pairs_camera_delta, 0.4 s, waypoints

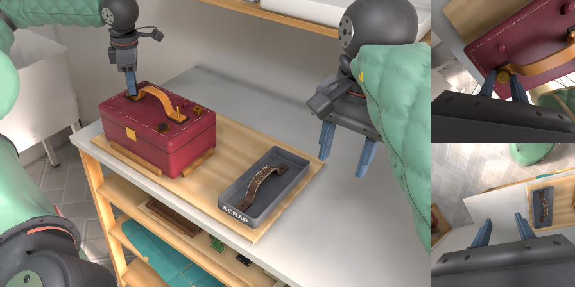R 196 25 598, 1 78 63, -77 -40 50, 50. L -226 -155 1058, 1 78 63, 14 62 -77, 32. Camera 708, -1 -78 -63

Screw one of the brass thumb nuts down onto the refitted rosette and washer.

R: position x=+0 y=+0 z=+0 | L: position x=+0 y=+0 z=+0 rotation rx=+0.0 ry=-34.3 rz=-27.6
